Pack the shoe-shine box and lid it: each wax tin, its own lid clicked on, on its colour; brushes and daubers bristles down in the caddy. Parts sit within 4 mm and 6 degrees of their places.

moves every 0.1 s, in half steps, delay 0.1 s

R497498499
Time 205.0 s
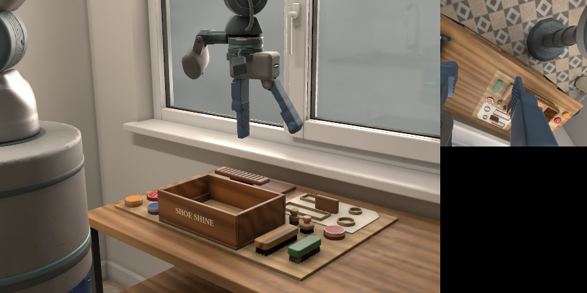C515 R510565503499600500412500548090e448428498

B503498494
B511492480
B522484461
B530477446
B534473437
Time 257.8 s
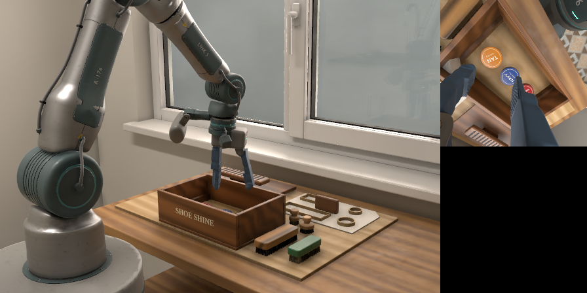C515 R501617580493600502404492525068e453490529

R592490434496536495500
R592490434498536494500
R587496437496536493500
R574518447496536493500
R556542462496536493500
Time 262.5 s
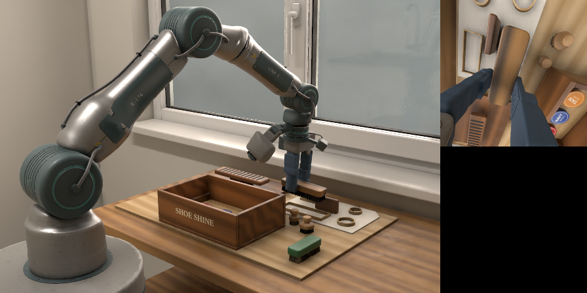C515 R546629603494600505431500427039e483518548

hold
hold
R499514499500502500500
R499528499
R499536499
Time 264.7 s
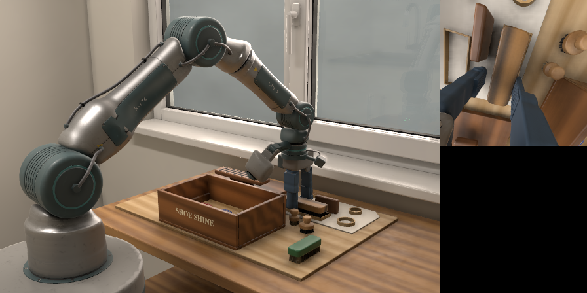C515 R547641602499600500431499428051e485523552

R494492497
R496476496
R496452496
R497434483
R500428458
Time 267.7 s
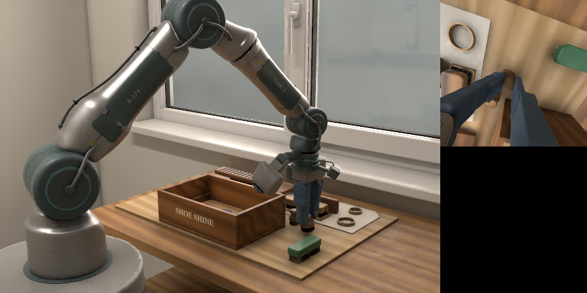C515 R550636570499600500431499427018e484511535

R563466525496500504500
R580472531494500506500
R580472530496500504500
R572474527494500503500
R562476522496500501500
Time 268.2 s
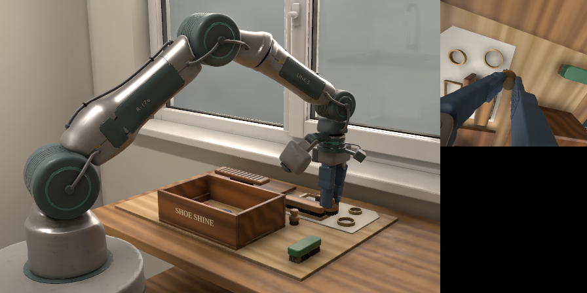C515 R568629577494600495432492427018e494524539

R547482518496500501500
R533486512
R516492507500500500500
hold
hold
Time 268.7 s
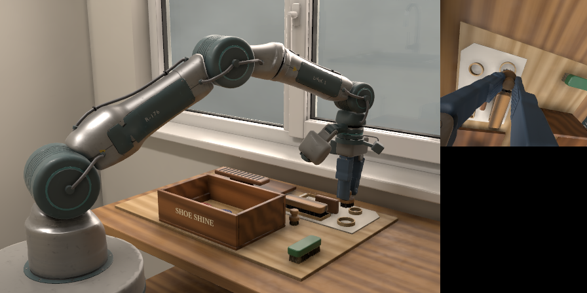C515 R576626579493600493432490428018e499532542

hold
hold
R497514500
R497532500
R497544500
R500538500
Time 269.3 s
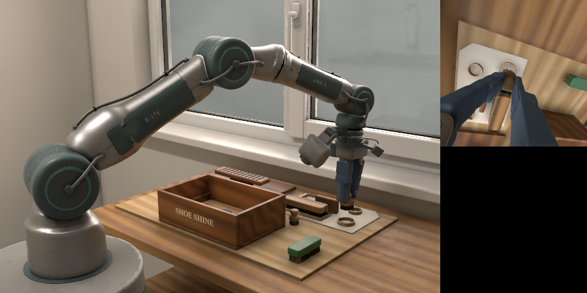C515 R576631579493600493432490428018e500535542

R499526499
R497520500
R497516500
R497514500
R497508500
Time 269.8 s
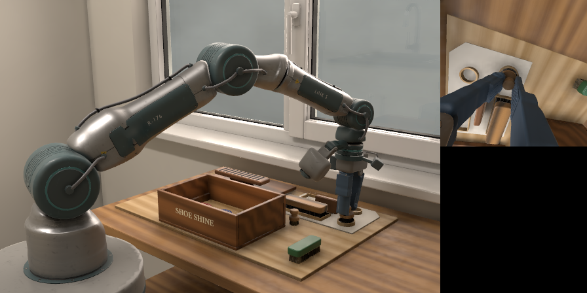C515 R576638580493600493432490428018e502537543

hold
hold
R497498500
hold
hold
hold
R497496500
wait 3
R497496500500500500512
hold
hold
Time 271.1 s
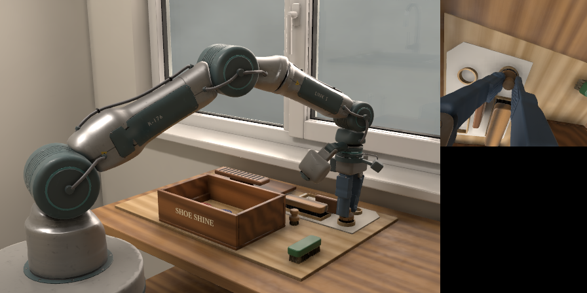C515 R576638580493600493432490428018e502537543

hold
hold
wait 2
R496494496
R494488495
R493468496
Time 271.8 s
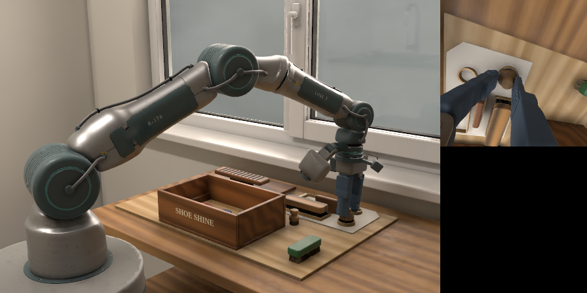C515 R575637579493600493432490428030e501536542

R494446503501500499500
R489428523503500497500
R483428547504500496489
R473452577506500494500
R468486591506500494500
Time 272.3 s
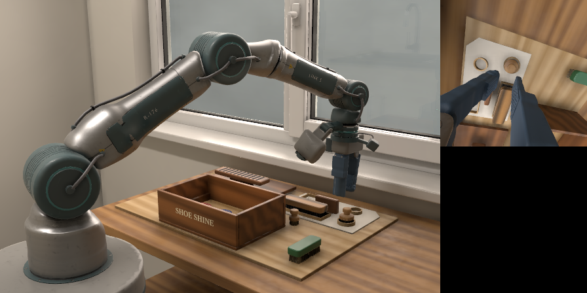C515 R573623587496600496431494427019e496530544

R468518586506500494500
R476532569504500496500
R486536540504500496500
R493532518
R497520503
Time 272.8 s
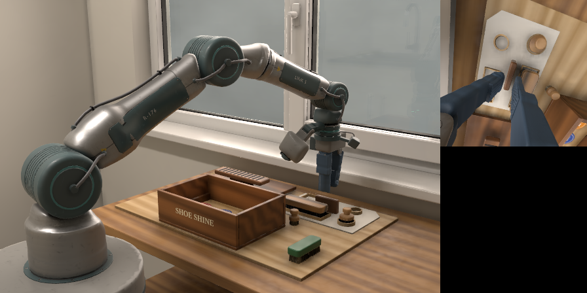C515 R568631602499600499431499427019e494533551

hold
hold
hold
hold
R499510499
R499524499
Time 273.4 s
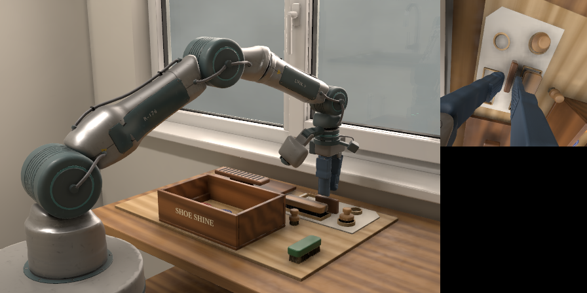C515 R568632602499600499431499427019e495534551

R499534499
R497530500501502499500
R497526500
R497522500
R499512499
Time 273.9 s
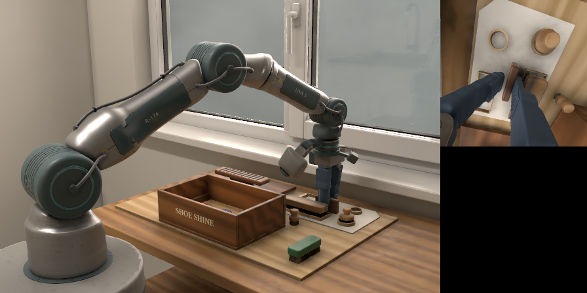C515 R568640602499600500431500428019e496537552

hold
hold
R497496500500500500481
hold
hold
R499496501
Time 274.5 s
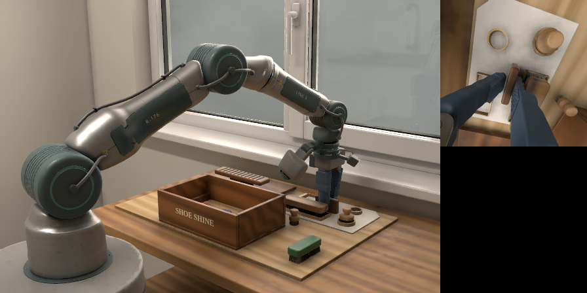C515 R568641602499600500431499428013e496537552

hold
hold
hold
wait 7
R496472499
R494446500500500500500
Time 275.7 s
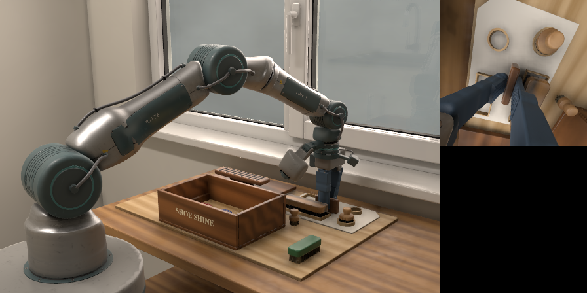C515 R568640602499600500431499428013e496537552

R489418497
R479410495499500504500
R461408491499500504500
R444418488499500504500
R425436484499500504500
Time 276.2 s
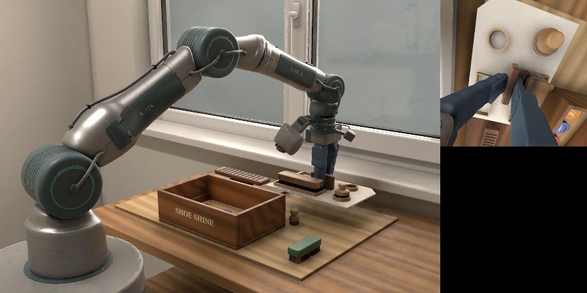C515 R562620601497600499431498428013e489524549

R414454484
R405472481499498504500
R402480479499498504500
R402486479497500506500
R401488480
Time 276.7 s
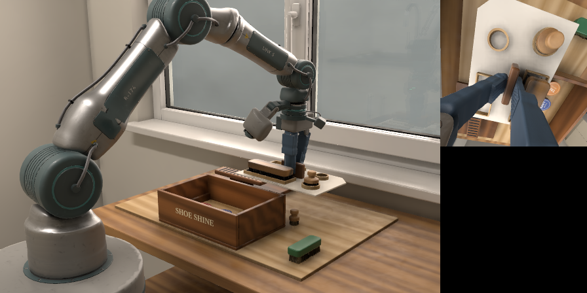C515 R539613596495600499431495428013e474507543

R401488481499500504500
R401488478500500506500
R402488480499500507500
R402488480
R403488479499500504500
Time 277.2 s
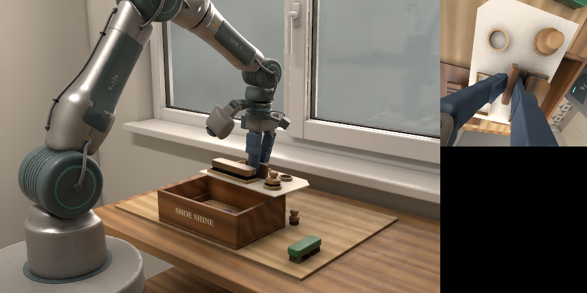C515 R515611591492600498431493428013e460497537

R403488480499500504500
R409490480499500504500
R417494483499500504500
R442506486499500504500
R466516493
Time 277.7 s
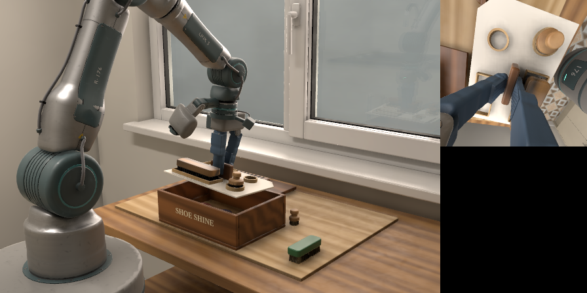C515 R494610587490599497431491428013e449490531

R487516496
hold
hold
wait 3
R501498499
hold
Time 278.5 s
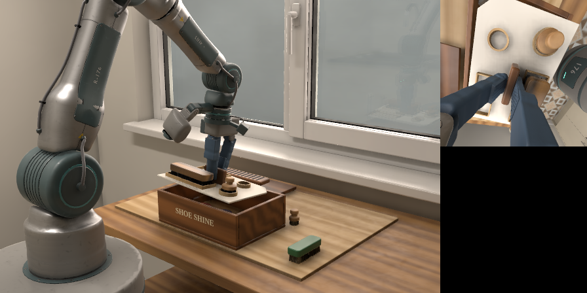C515 R493613587489599497431490428013e449490532

hold
hold
R507508498
R514518499
R517520499
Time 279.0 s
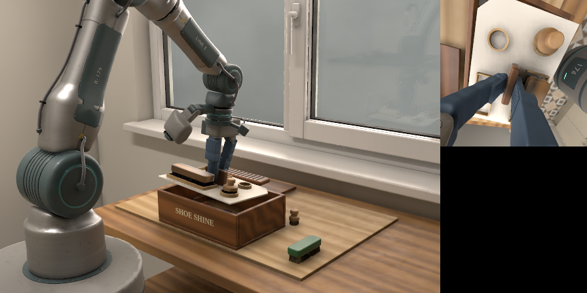C515 R494615587488599497432490428013e451491534

R511512500
R508508497
R507506498
R504508498
R500512500
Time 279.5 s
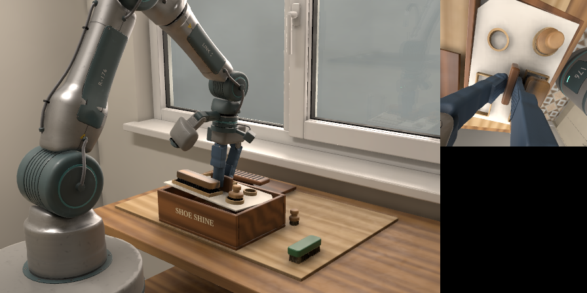C515 R497618587489599497432490428013e453493535

R500518500499500501500
R500516500
R500514500
R499514499
R497520500501502493500
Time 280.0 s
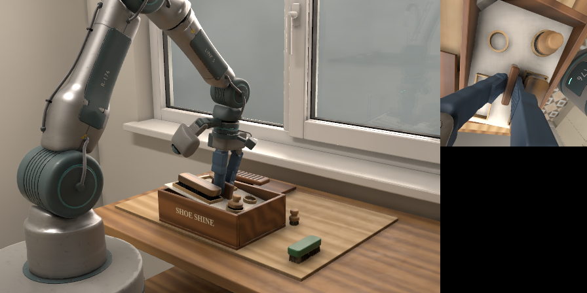C515 R497623587488599497432489427013e456495537

R496524499502502489500
R496524499504502484500
R494522497504500484500
R496520499
R496516499
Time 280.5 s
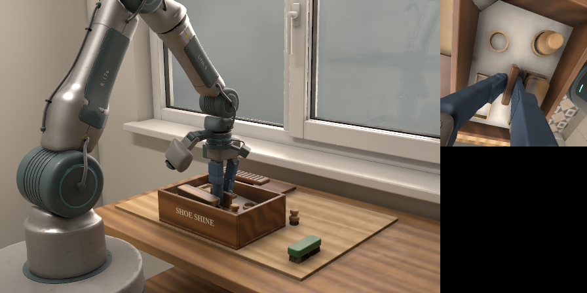C515 R496629587499600500431499428013e454494538

R499516499
R499516499
R499510499
hold
hold
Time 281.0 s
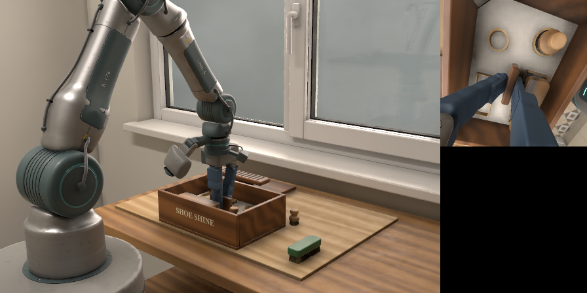C515 R496632587500600499431499427013e455495540

R499496499500500500500
hold
hold
hold
R499498499500500500510
R499498499500500500509
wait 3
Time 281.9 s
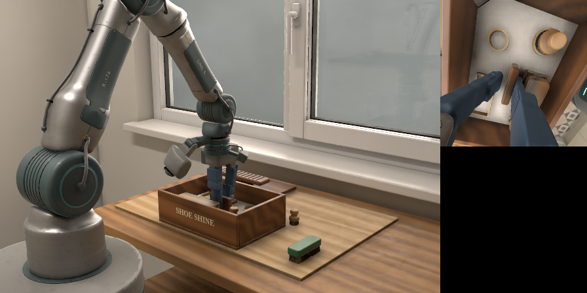C515 R496632587500600499431499427022e455495540

R499494496
R497484494501500501500
R496462496
R500438494501510501500
R507416490500530500500
R521418476500550500526
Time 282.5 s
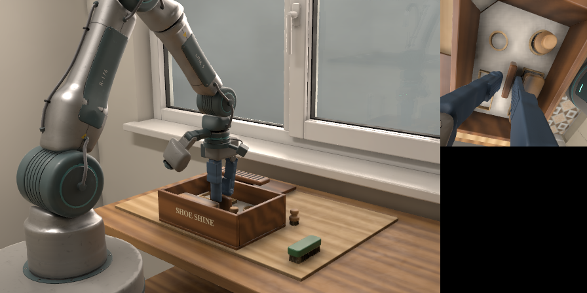C515 R496624586499600500428499431022e450491534

R540442458500560500500
R560474440500564500500
R574500427500564500500
R580514419500562500500
R581520415498560499500
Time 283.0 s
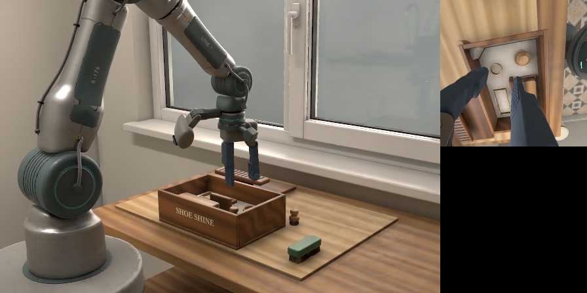C515 R509615573499600501403499476048e453490526

R582520415498560498500
R582520418498562498500
R583520417500562498500
R581522418498562498500
R574530425498562499500
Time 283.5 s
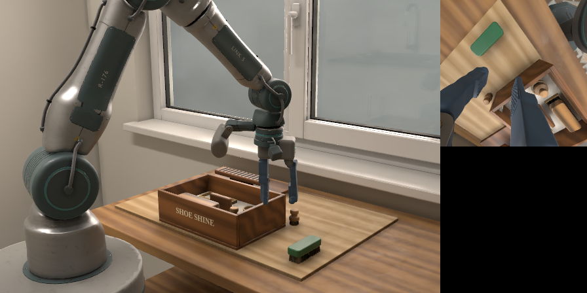C515 R530620553499600501404498529048e466494521

R557548442499560498500
R538560460499554498500
R519556481498540497500
R505540493498524497500
R497518500
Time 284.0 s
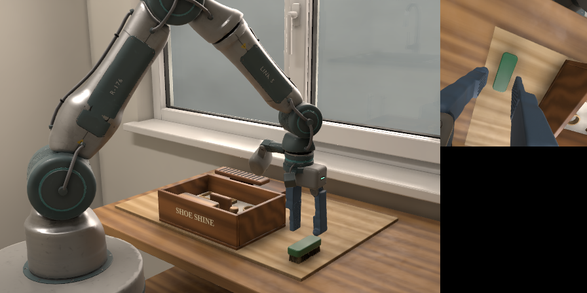C515 R541632542499600500426499567048e477501520

R497504500
hold
hold
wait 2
R496496501
hold
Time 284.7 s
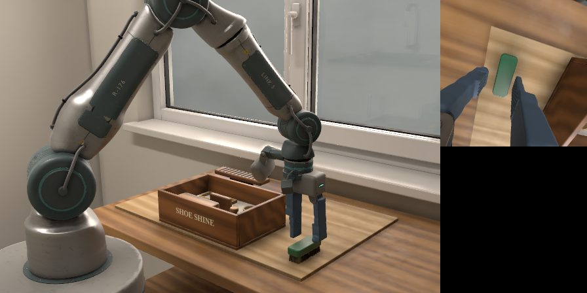C515 R541634542500600500428500569048e478501520

hold
hold
R500514500
R500530500
R499538501
R497532500500500500460
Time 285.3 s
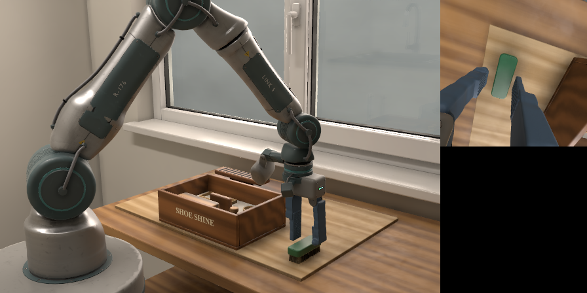C515 R541638542500600500427500569048e481503521

R499516499501500499460
R502504496501500499460
R501496496
R500498497500500500465
hold
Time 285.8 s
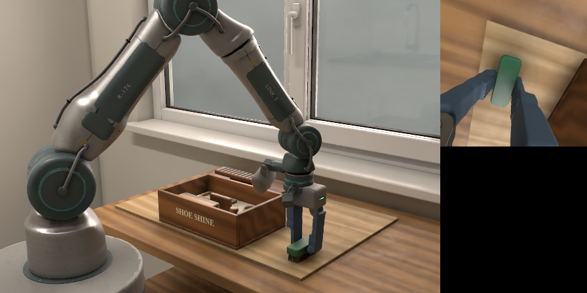C515 R542642541500600500428500569033e482504521

R497498500
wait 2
R497472500500506500500
R496444501500512500500
R491412511501530499500
R484400523503546497500
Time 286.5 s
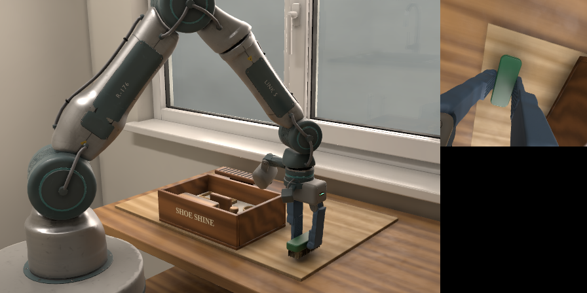C515 R541635541500600500432500573032e477500520

R471404546503558497500
R457422565502562497500
R447450583501560498500
R440470592503556497500
R437484598503550497500
